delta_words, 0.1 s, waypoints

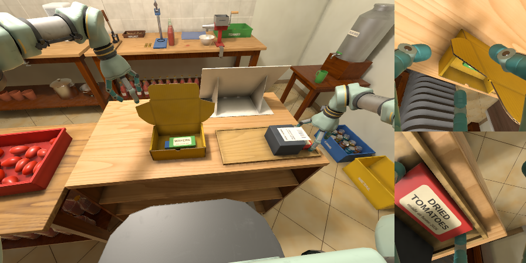R 540 541 458, 0 100 0, 57 0 -82, 133, tips 0 -75 147, 71 41 146, -58 34 148. L -257 330 498, 17 98 1, 35 -7 93, 75, tips 0 45 146, 39 -23 146, -39 -23 146. Base. Camera 1414, 0 73 68, 100 0 0

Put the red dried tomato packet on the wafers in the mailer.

R right 0 ccw 1 close 3t500501500i500500500m502498500 L right 0 close 1i501500500m500500500 B500500500
